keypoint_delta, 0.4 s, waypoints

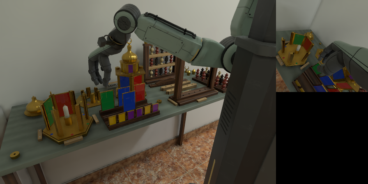R -144 247 613, -2 100 0, -78 -2 63, 18, tips 19 37 148, 31 75 150, 8 75 150, -13 48 79. Base. Camera 423, 0 43 90, 100 1 0

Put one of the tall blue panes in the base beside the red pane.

R623526544490499494518500505t500500500i500500500m500500500r500501500 B500500500
